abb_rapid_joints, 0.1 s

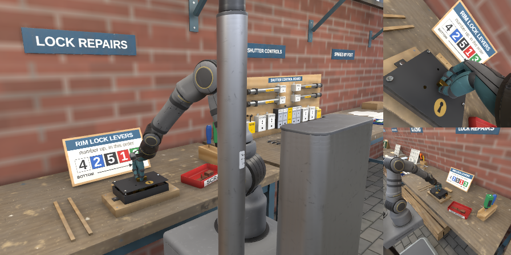R joints -19 11 -5 122 -39 13 52, 490 100 968, 1 0 -100, 100 0 1, 9, tips 12 28 104, 20 49 105, 4 50 105. Torso joints 573. Base. Camera -392 490 1352, 79 -58 -20, -59 -81 -3
MoveAbsJ [-19.4,11.3,-4.6,122.1,-39.4,12.9,51.5], vmax, fine, tool0;
g_MoveTo 8.9;
Set_thumb [11.8,28.0,104.4];
Set_index [19.9,49.4,105.0];
Set_middle [3.9,49.7,105.2];
Set_torso [572.9];
Set_base [0.0,0.0,0.0];

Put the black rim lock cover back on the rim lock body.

MoveAbsJ [-20.5,11.7,-5.6,122.4,-40.8,12.3,53.2], vmax, fine, tool0;
g_MoveTo 0.0;
Set_thumb [13.4,45.7,98.1];
Set_index [18.6,40.8,102.1];
Set_middle [4.0,40.9,101.0];
Set_base [0.0,-0.1,0.0];
